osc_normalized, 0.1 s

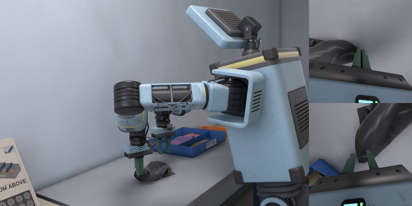R 468 22 80, 0 0 -100, 35 94 1, 34. L 422 266 59, 1 -1 -100, 36 93 0, 2. Base. Camera -451 1272 534, 60 -78 -14, -79 -60 -5

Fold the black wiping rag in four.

[-0.099, 0.069, 0.003, 0.001, 0.008, -0.014, 0.39, 0.000, 0.000, 0.000, 0.000, 0.000, 0.000, 1.00, 0.000, 0.000, 0.000]
